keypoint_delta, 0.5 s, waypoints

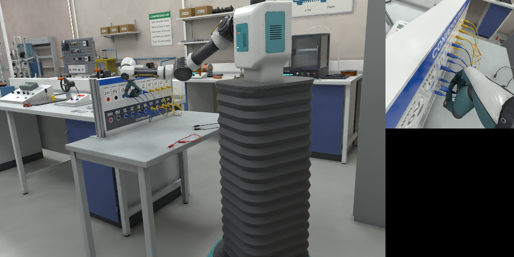R -389 273 1878, -44 90 6, 58 23 78, 1, tips 18 35 106, 19 56 108, 6 45 63, -10 44 56, -22 42 51. Base. Camera 1256, -1 25 97, 100 6 0

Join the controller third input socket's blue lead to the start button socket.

R492502506502501503496499496t501505498i501495497m500500500r500500500l501499501 B500500500
